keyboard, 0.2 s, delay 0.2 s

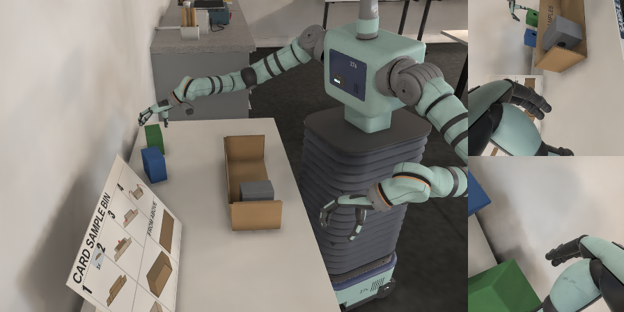R -316 655 1277, -36 92 13, -88 -30 -36, 81, tips 13 -10 103, 18 88 105, 4 89 106. L 244 619 651, -33 91 -27, 75 8 -65, 50, tips 13 -8 104, 18 -70 105, 3 -71 105. Base. Camera 1511, 0 53 85, 100 1 0

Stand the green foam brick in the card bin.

L> x1
